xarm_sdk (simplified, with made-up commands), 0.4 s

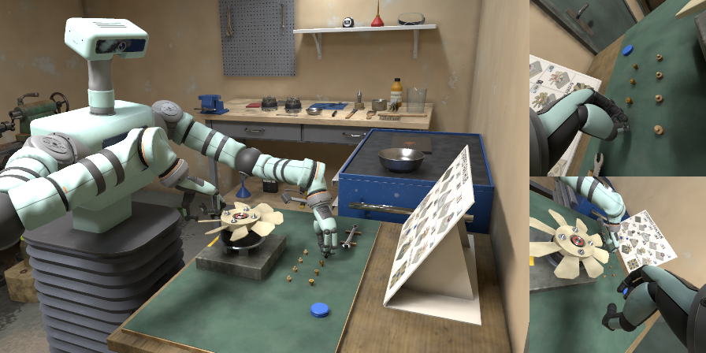R 431 -169 195, 1 0 -100, 82 57 1, 14, tips 14 20 91, 14 58 92, 6 36 62. L 634 71 33, 0 0 -100, -71 71 0, 1, tips 15 -32 103, 19 -45 105, 5 -48 106. Base. Camera 885 -912 583, -37 87 -32, 93 37 -4
right.set_servo_cartesian([430.6, -169.0, 194.5, 179.7, 0.4, 124.7])
right.set_gripper_position(146)
right.move_thumb(14.4, 20.5, 90.9)
right.move_index(14.2, 57.5, 91.9)
right.move_middle(5.6, 36.3, 61.8)
left.set_servo_cartesian([634.2, 70.7, 32.9, -179.9, 0.0, -135.2])
left.set_gripper_position(12)
left.move_thumb(14.5, -32.4, 103.5)
left.move_index(19.3, -44.8, 104.7)
left.move_middle(5.0, -47.6, 105.7)
base.move(0.0, 0.0, 0.0)

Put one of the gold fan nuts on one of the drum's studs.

right.set_servo_cartesian([430.7, -169.0, 194.4, 179.7, 0.3, 124.7])
right.set_gripper_position(148)
right.move_thumb(14.5, 19.9, 90.9)
right.move_middle(5.7, 36.4, 61.5)
left.set_servo_cartesian([630.4, 69.2, 90.1, -179.9, 0.0, -135.2])
left.set_gripper_position(0)
left.move_thumb(13.2, -39.2, 101.7)
left.move_index(19.1, -43.7, 103.6)
left.move_middle(4.7, -40.9, 102.6)
